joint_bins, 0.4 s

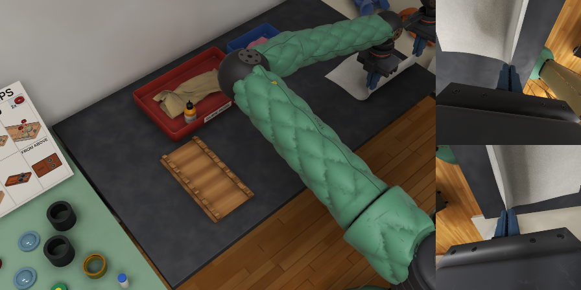R joints 85 84 -93 120 89 -89 -55, 571 -525 81, -11 0 -99, 99 0 -11, 3. L joints 94 0 -101 99 98 -78 7, 567 -291 82, -11 0 -99, -99 0 11, 3. Torso joints 673. Base. Camera 106 683 1091, 46 -37 -81, -62 -78 0

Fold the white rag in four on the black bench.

141 112 115 107 142 113 123 12 122 129 133 109 145 119 107 13 129 128 128 128
